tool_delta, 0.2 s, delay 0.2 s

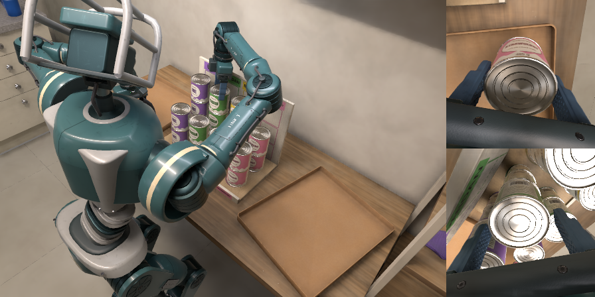R 30 647 966, -5 100 -1, 16 0 -99, 81. L -287 787 983, 4 100 -4, -84 1 -54, 73. Base. Camera 914, 5 70 72, 100 -7 0

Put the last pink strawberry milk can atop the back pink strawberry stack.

R494528438522482499500 L577477420521543541490 B500500500
